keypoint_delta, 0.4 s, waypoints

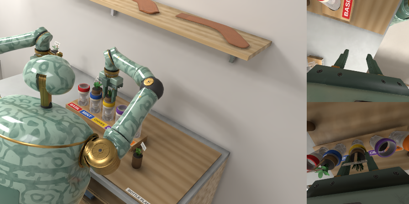R -97 763 1227, 0 100 0, 81 0 -59, 42. L -425 748 1304, 0 100 0, -56 0 -83, 54. Base. Camera 929, 8 52 85, 99 -15 0

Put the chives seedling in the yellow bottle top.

R499501500490499508511499492 L500500500 B500500500
